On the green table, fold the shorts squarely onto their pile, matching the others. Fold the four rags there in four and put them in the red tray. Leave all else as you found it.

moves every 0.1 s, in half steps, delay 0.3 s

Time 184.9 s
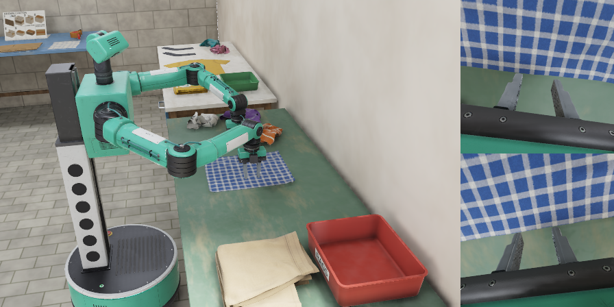C527 R516735651500600500599500516043e452678582 L505734720500600500401500487044e450666796

hold
hold
R500502502 L498504502
R500508502 L498510502
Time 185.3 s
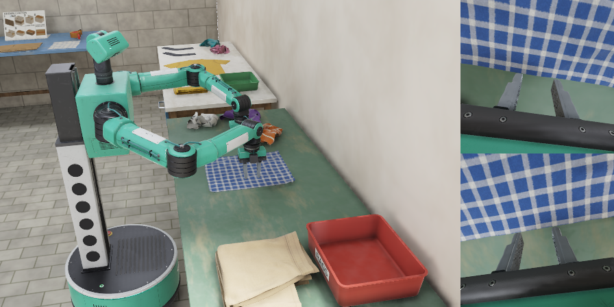C527 R516735651500600500599500516043e452678582 L507735721499600500401499484044e451666795

R502514504 L498520500
R502520504 L498526500
R502528504 L496532500
R500532502 L496536500
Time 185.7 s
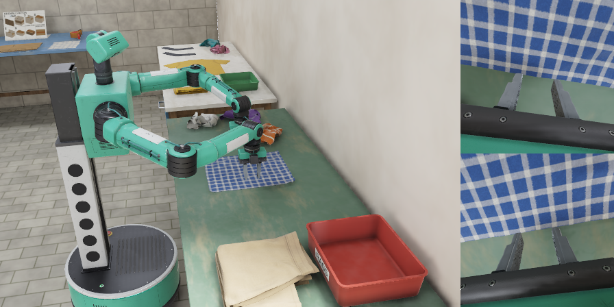C527 R516736651500600500599500516043e453679583 L507737721500600500401500484044e451668795

R498530502 L498534500e501514494
R498526502e503514506 L498530502e501514494
R498518500e503506506 L498518502
R498512500e505498507 L498512502
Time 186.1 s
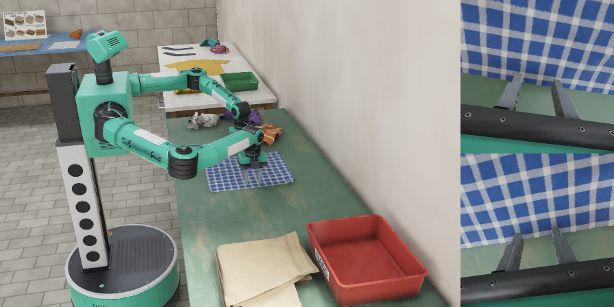C527 R517743651500600500599500516043e453682584 L506745720499600500401499484044e451671794

Re504502504 L498506502
hold
hold
R498504502
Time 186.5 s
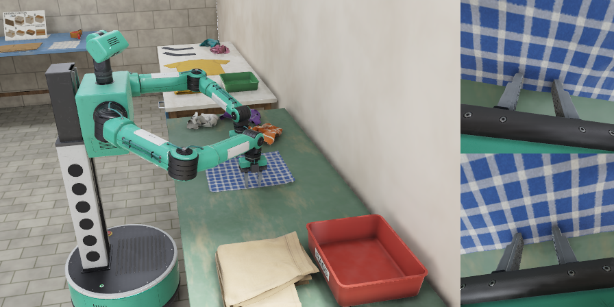C527 R517746651501600500599499516043e453682584 L506747720500600500401500484044e451673794

R498504502500500500492 L498504502500500500490
L498504502500500500490
hold
hold
R498504500500500500493 L498504502500500500494
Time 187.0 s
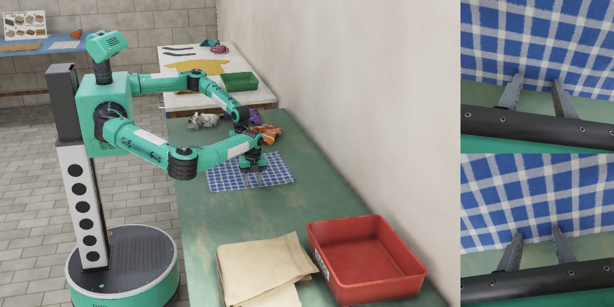C527 R517746651500600500599500516035e453682584 L506747720500600500401500484034e451673794

hold
R498504500500500500492 L498504504500500500492
hold
hold
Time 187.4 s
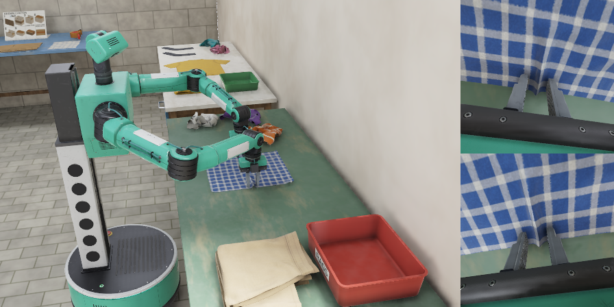C527 R517746651500600500599500516028e453682584 L506747720500600500401500484028e451673794

R498504500498500500492 L500504504500500500492
hold
hold
R498504500500500500495 L498506504500500500495
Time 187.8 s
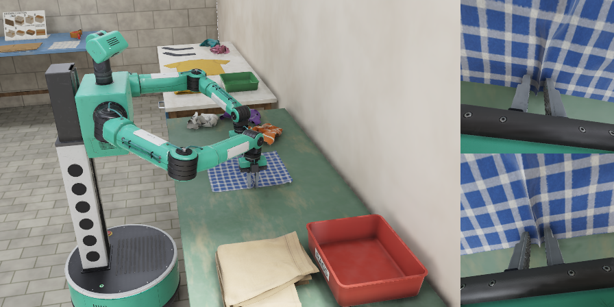C527 R517746651500600500599500516013e453682584 L506747720500600500401500484013e451673794

hold
hold
R498504500500500500495 L498504504500500500495
hold
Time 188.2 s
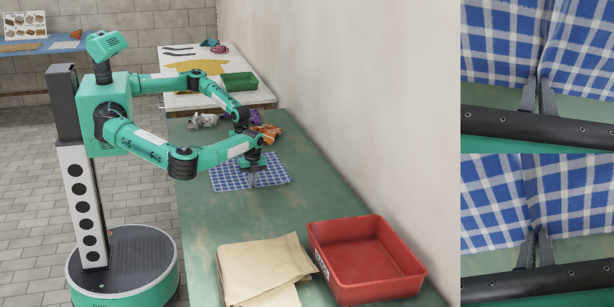C527 R517746651501600500599499516006e453682584 L506747720500600500401500484006e451673794

hold
hold
hold
hold
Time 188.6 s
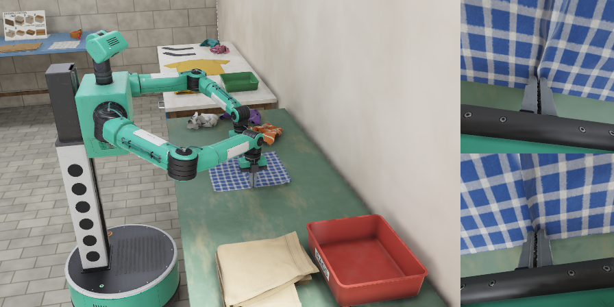C527 R517746651501600500599499516002e453682584 L506747720500600499401500484002e451673794

R498496500 L498496504
R498484500 L498484504
R500466500 L500466502500500498500
R500448502500502498500 L500450502
R500438502500502496500 L500438502500500496500
R500432502500500496500 L500434502e498464502
R504428502500500496500 L504430502500500496500e498462500
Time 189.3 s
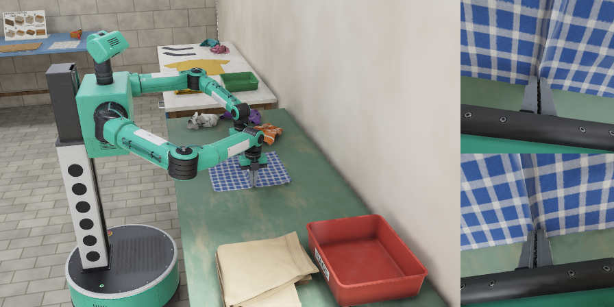C527 R517738651501600500599499515002e453680583 L507740721501600500401501484002e451670795

R506430503501500494500 L504430502501500494500e498460498
R508430503501500490500 L508430503503500490500
R512424503502500486500 L512426503504500486500
R517424506502500482500 L516424504502500484500
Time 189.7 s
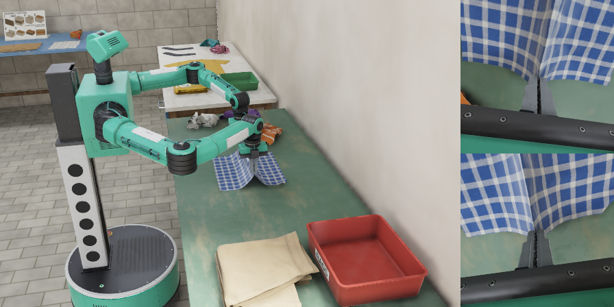C527 R518726651504600501599496515002e453675582 L508728721504600500401504484002e450662796

R521426507502500482500 L521424507502500482500
R525432507502500482500 L525432507502500482500
R532438506502500482500 L529440507502500482500e495466493
R535450508502500482500 L533450508502500482500
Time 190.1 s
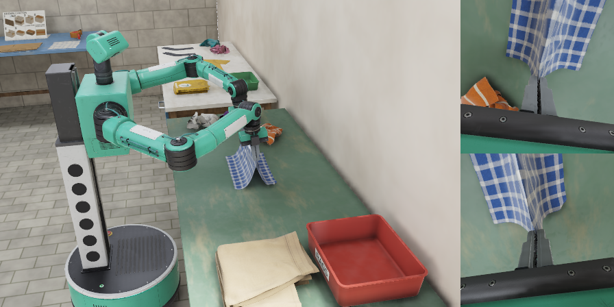C527 R522711652515599502598484515002e452670582 L512712722515599502402515485002e449653797

R537458508502500480500 L537460508504500480500
R547468510503498476500 L547470510505500476500
R555474510505498476500 L555474510503500476500
R557480511505500478500 L557480511503500478500
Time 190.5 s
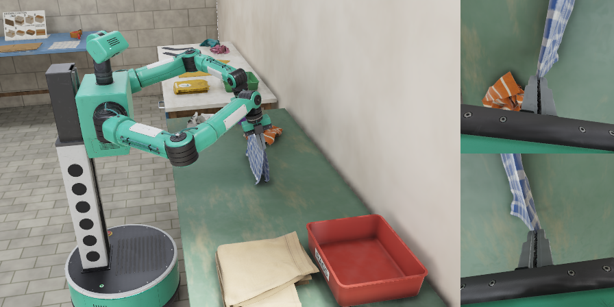C527 R529700653528596504595472515002e453667583 L519702723527596504405528485002e447647796

R553486510502500480500 L553486512502500480500
R541492509502500484500e511498513 L541492509502500484500e504500486
R527494507501500488500 L527496507501500488500
R512494503 L512496503
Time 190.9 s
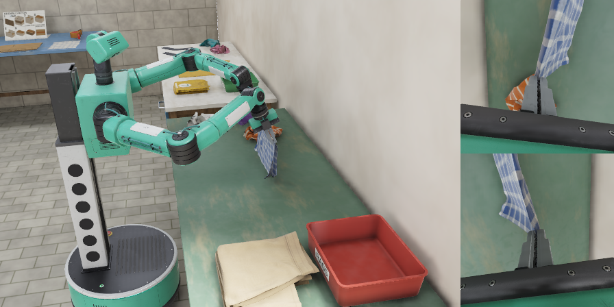C527 R541696655542591507589458514002e455667586 L531698725542591506410542486002e448646794

R502496502
hold
hold
hold
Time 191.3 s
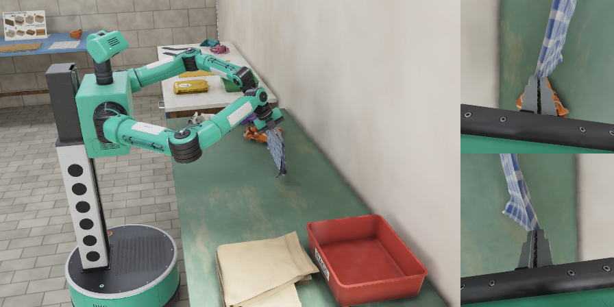C527 R545696655546588507587453514002e456666586 L535697725546588507413547486002e448646793

hold
hold
hold
hold
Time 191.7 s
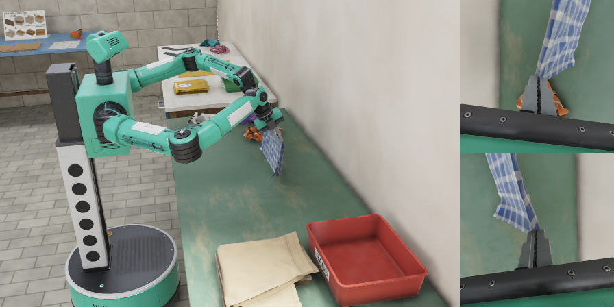C527 R545696655546588507587453514002e456666587 L535697725546588507413547486002e448646793

hold
hold
hold
hold
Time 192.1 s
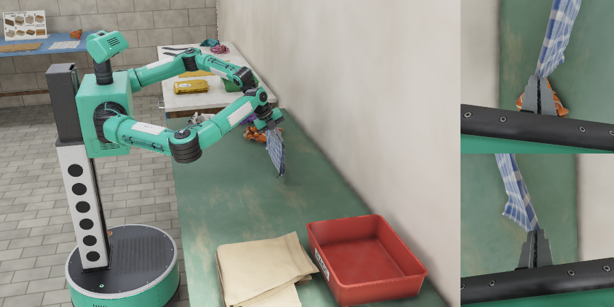C527 R545696655546588507587453514002e456666587 L535698725546588507413547486002e448646793

hold
hold
hold
hold
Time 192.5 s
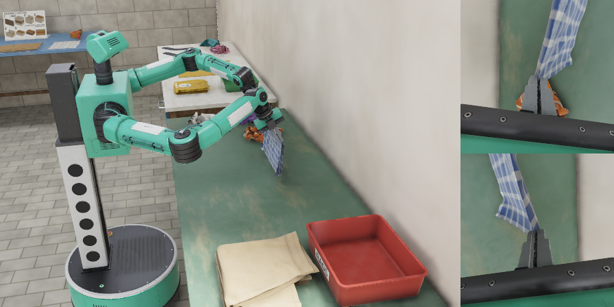C527 R545696655546588507587453514002e456666587 L535698725546588507413547486002e448646793

hold
hold
hold
hold
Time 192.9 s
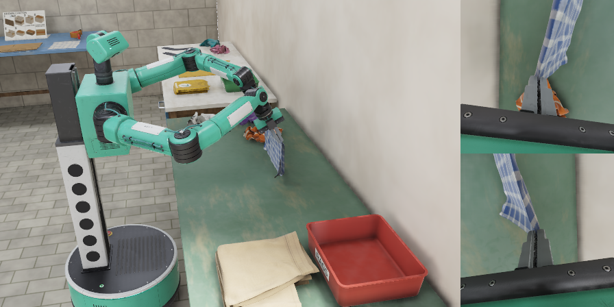C527 R545696655546588507587453514002e456666587 L535698725546588507413547486002e448646793

hold
hold
hold
hold
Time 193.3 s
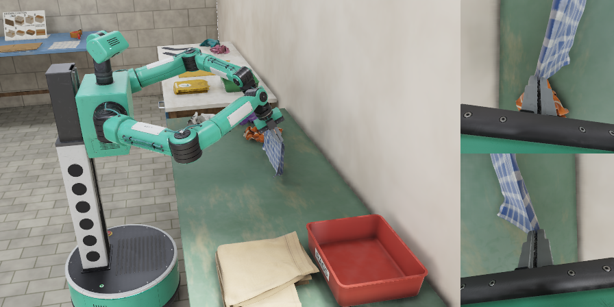C527 R545696655546588507587453514002e456666587 L535698725546588507413547486002e448646793

R496504502500500498500 L496504502500500498500
R492510501500500496500 L492510501500500496500
R488520501501500494500 L488520501501500494500
R482526500501500492500 L484526500501500492500
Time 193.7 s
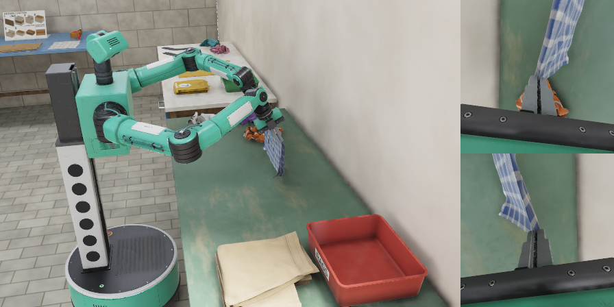C527 R545696655547588507587453514002e456667586 L535698725546588507413547486002e448646793

R476530497501500492500 L478530499501500492500
R472530497501500490500 L472530499501500490500
R466528496503500490500 L466526496501500490500
R462524498503500490500 L462522496501500490500
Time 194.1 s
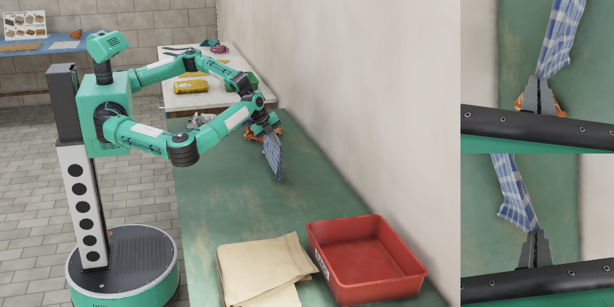C527 R542702655551586508585449514002e453670582 L532703725551586508415551486002e448647796

R458518495501498490500 L460520495503500490500e497496508
R456518495501500490500 L456520495503500490500
R456518495501500490500 L457518493501500490500
R456522495501500490500 L456522495501500490500
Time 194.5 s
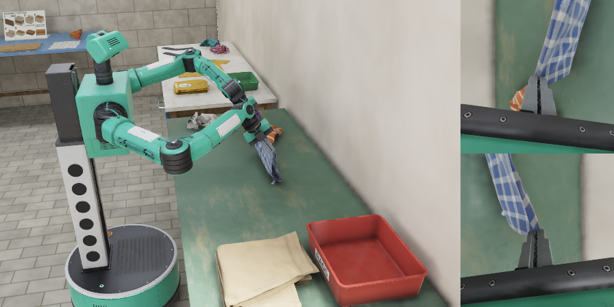C527 R534708653558581509580442513002e447673576 L524710724557581509420558488002e447648799

R460524495501500492500 L460524495501500492500
R462526496501500492500 L462526496501498492500
R462526498501500494500 L462528498501498492500
R460528495503500494500 L462528498501500492500
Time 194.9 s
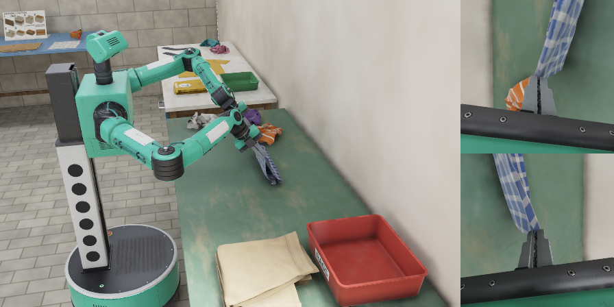C527 R527712652562578509577437512002e441675570 L516714722562578509423563488002e446648801

R462528496501500494500 L464528496501500494500e502508498
R462528496501500492500 L464530496501500494500
R464528496501500492500 L462530494503500494500
R462530496501498494500 L462530496503500494500
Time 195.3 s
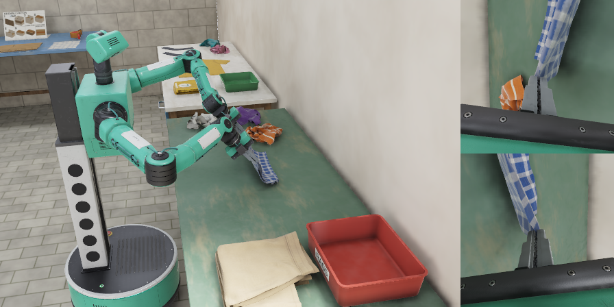C527 R519718651566575510574434512002e435678566 L509720721566575510426566488002e447650801

R462530496501498494500 L464530496501500494500
R462530498 L464530496501500494500
R464530498500500496500e485500490 L462530496500500496500
R464530496500500496500e483502490 L464530496500500496500
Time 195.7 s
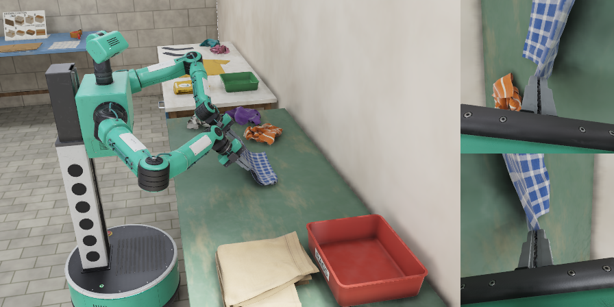C527 R511726650569571511570430512002e430680562 L500728720569571511429570488002e448653800

R464528496500500496500 L464530496500500496500
R464530496500500496500 L464532496500500496500
R464530496 L464532496500500496500
R464532496500500496500 L466532496500500496500
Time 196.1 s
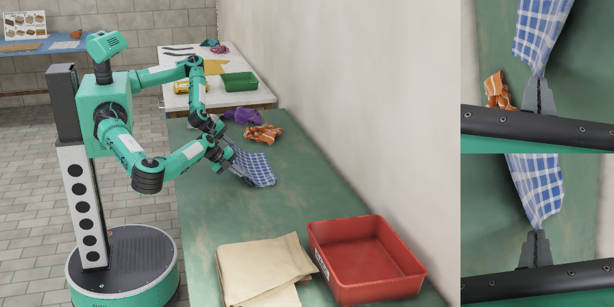C527 R504732649571570511569428511002e426681560 L494733719571570511431572489002e449658798

R468528496 L468528496500500496500e506520483
R472524497500500496500 L472524497e506512485
R478516499 L480516498500500498500e504514486
R484510500 L486510500e503510494
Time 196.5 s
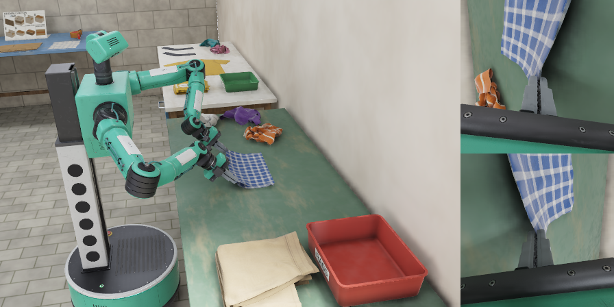C527 R498739648573568511567426511002e422683558 L487740718573568511433573489002e450662796

R492506501 L492508501
hold
hold
L498496502500500498500
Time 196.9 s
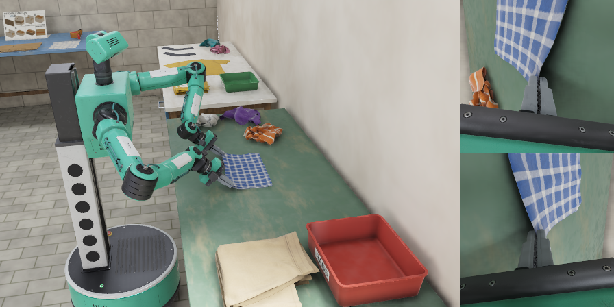C527 R495742647573567511566426511002e420683557 L484743717573567512434574489002e451664794

hold
hold
hold
R498496500500500500511 L498496500500500500511
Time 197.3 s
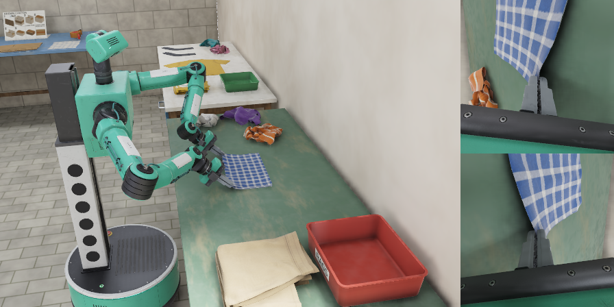C527 R495742647573567511566426511002e420684557 L484743717573567512434574489002e451664794

R498494500500500500522 L498494500500500500522
R496490502 L496492502
R492490501 L492490501
R484492500 L484492500
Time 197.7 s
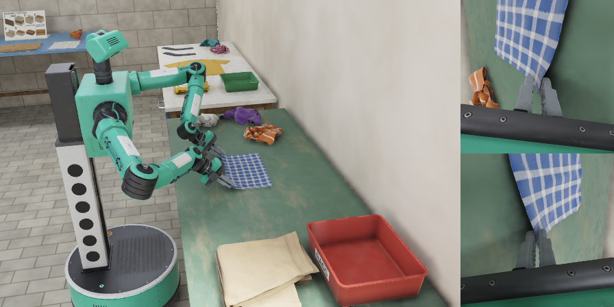C527 R495741647573567512566426511024e420683557 L484743717573567512434574489024e451664794

R478494497 L478496497
R472494497 L472494497
R468490496 L470490497
R470480497 L470480497
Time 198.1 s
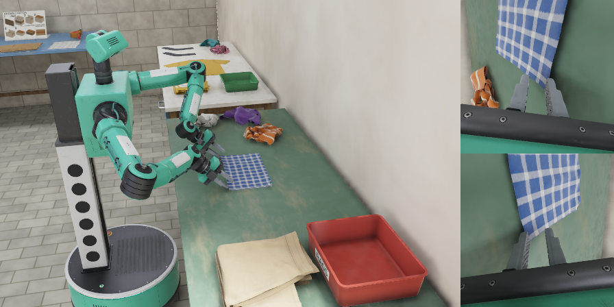C527 R492740647573567511566426511024e419683556 L482742717573567512434574489024e451664794

R476472497 L474472497
R488474501498498502500 L484474498498498502500
R497480506496494504503 L494482497494494503503
R507480509491488507500 L501482494489488507500
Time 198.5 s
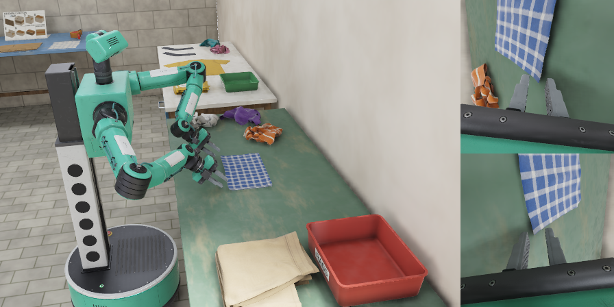C527 R486736646573567512566426511024e415681554 L475737716573567512434574489024e451662793

R513478510487484511504 L501478490487484511500
R517474512482482514500 L499474488484482512500e498496500
R516472516482480518500e536490516 L500472486482480514503
R518470518482478518500 L502472484480478514500
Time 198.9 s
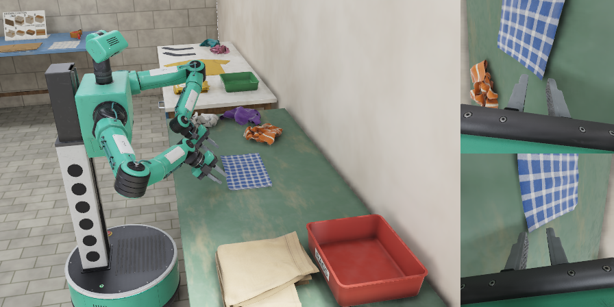C527 R488733647569571513569430520028e416679555 L476734714569571512431570479027e451662794

R520470518480476518504 L504472484480476516500
R520478520480476518500 L502480482480476516500
R522480521480476518500 L502480482480476514504
R522482521480476516500 L502482482480478514500
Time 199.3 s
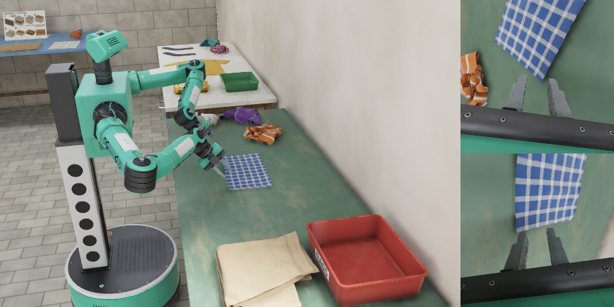C527 R492727650557581512572444540032e424677559 L476729711559580513429558460030e450662794

R524484523480476516504 L502486482480478514500
R523488525482478516500 L504490482480478514500
R523492525484476518500 L504494480481476512503
R525496525486474516500 L504496480483474508500
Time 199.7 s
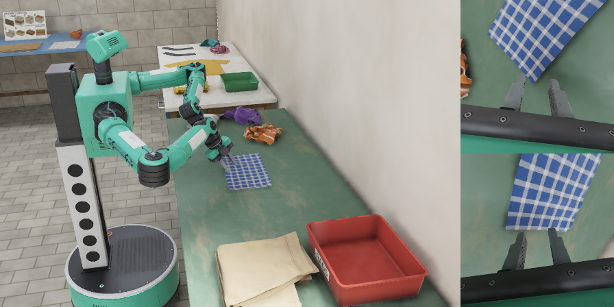C527 R497724654544589509569460560036e434675565 L477725707548587510432543441034e451665794

R525500527490470515500 L505500478487472507500
R525500529494470513500 L507500479489472505500
R527500529494470513504 L507500479488472503503
R529500530494470515500e538492539 L507502479488472503500
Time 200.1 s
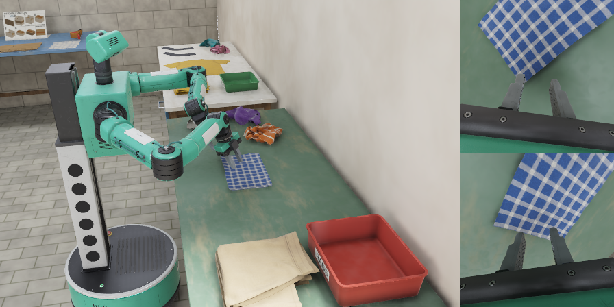C527 R502724660531595507560475576036e444674573 L479725702539592507442531424037e452669792

R528502533494470515500 L508504479488470503500
R528504533492468515500 L510504479489470505500
R530508536492468515500 L511506477489472505500
R532508536494470515500 L513508477488472503500
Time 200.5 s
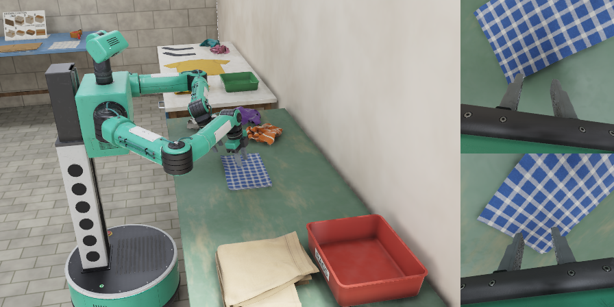C527 R509724666519598509544483588040e451673581 L481726697535593507459522411040e453673787

R532510538494470513503 L513510477488472503503
R532510538494470513500 L513512477488472503500e503514472
R532512540492470513500 L513514475488472503505
R533516542492470515500 L515514476487470505500
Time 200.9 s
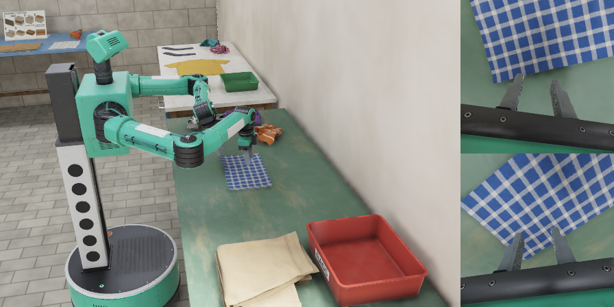C527 R516726673505600507524492597043e460673593 L484728692530595506478514403040e453677781

R535516542492470513500 L515516476489472505500
R532518538494472513500 L513518477490476503500
R526516533495476511503 L510518481492478501500
R517512524497484508500 L508512487494484501500
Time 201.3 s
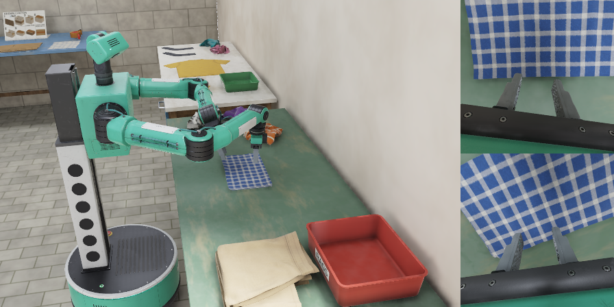C527 R523730682493600502502498600043e468675608 L487731687526596505499505400045e453680776

R512508518498490504500 L505508491496488502500
R505504509498494502500
L498500498
hold
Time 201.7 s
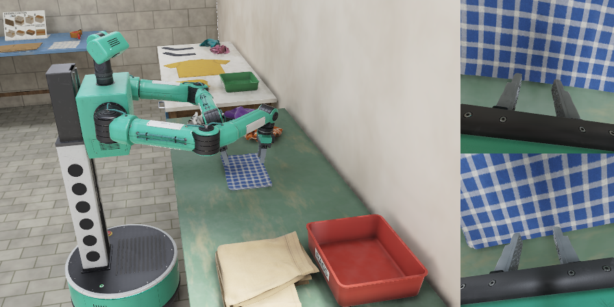C527 R528733687486599499489500599046e472676620 L489735684524597503512501401045e453684772

hold
R498502504 L500502500
R497508506 L502508500498500500500
R497516508 L502516498
R495522509 L502522498
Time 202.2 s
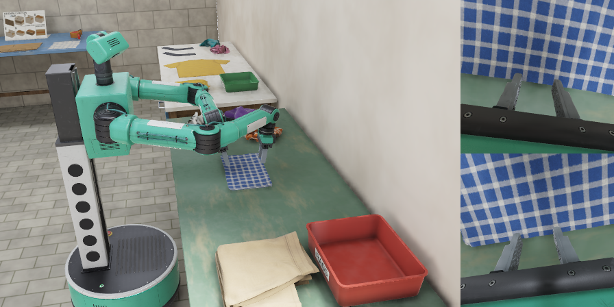C527 R528733687486599498488500599046e472676621 L490735683524597503512500401045e453684772

R495530507 L500528498
R495532505 L500532500
R498532504 L500532500
R498528502 L498528500
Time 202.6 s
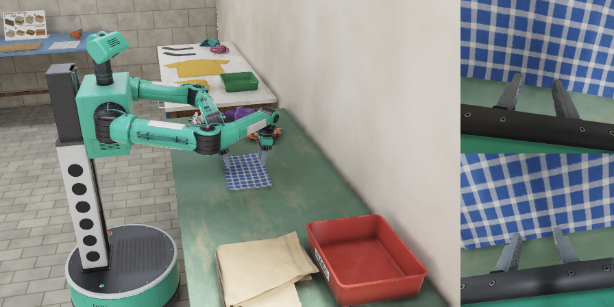C527 R528738689486599498488500599046e472679622 L491739682524597503513500401045e453687771

R498520500 L498522502
R496512500 L498514502e498502498
R496504502500500498497
R498504500500500500496
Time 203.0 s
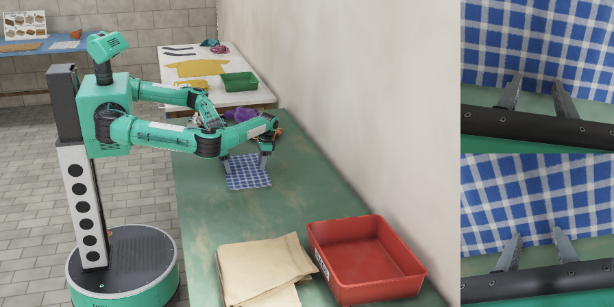C527 R528745689486599498488500599046e472682623 L491746682524597503512500401045e452691771

hold
R498502500500500500503
hold
hold
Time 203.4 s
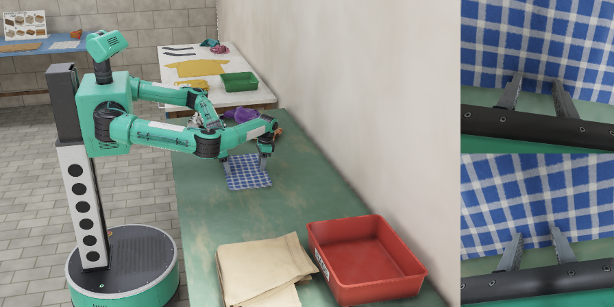C527 R528745689486599498488500599042e472682623 L491746682524597502513499401045e452690771

hold
R498502500498500500490 L498504502500500500490
R498502500498500500490 L498504502500500500490
hold
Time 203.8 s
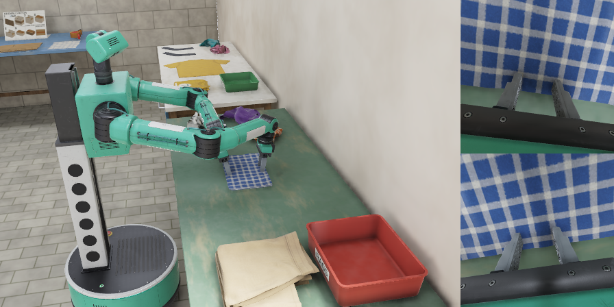C527 R528745689487599499488500599045e472682622 L491746682524597502513499401045e452690771

R498502500500500502503 L498504502500500500503
R498502500500500502494 L498504502502500500494
hold
L498504504500500500500
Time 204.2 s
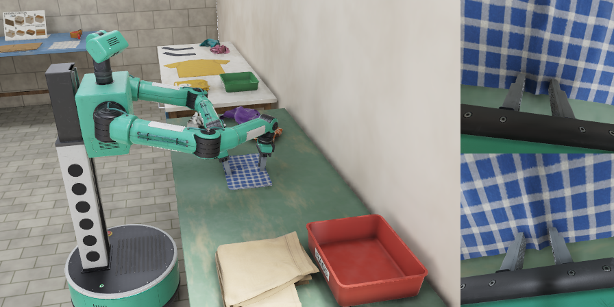C527 R528745689487599498488500599035e472682622 L491747682524597502513499401038e452690771

L498504504
hold
R498502500498500500490 L498504502500500500492
R498504500498500500490
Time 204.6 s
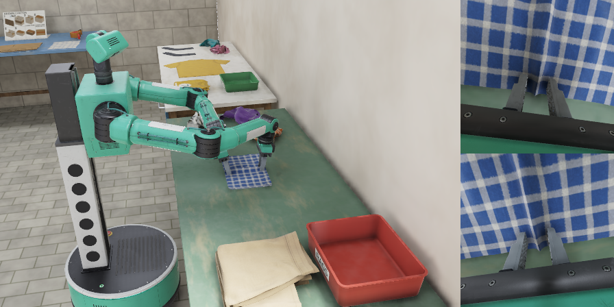C527 R528745689486599499488500599030e472682623 L491746682524597503513499401030e452690771

R498504502500500500503
hold
hold
R498502500498500500490 L498504502502500500492
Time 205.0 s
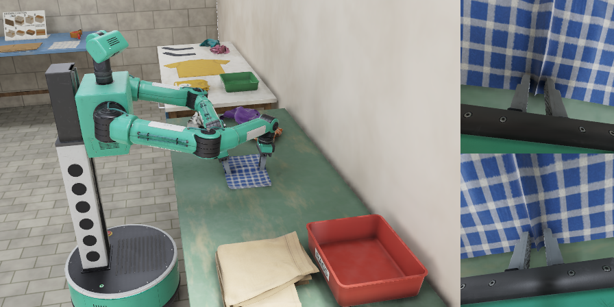C527 R528745689486599498488500599023e472682623 L491746682524597502513499401022e452690771

R498502500498500500490
L498504502
hold
R498504500500502500495 L498504502500500500494
